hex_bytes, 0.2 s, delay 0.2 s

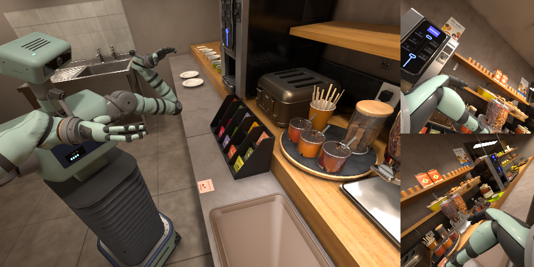R -185 222 369, 77 18 62, 63 0 -78, 81, tips 13 -10 103, 18 89 104, 3 90 105. L -177 196 846, 47 1 -88, -82 38 -43, 81, tips 13 10 103, 20 -89 104, 5 -89 105. Camera 1478, -6 60 80, 99 11 0

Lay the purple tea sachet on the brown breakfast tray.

8037F98008008008000008008008008008008008008008007CC7DC8627D87C07E006E8017C080D80286680D801846800
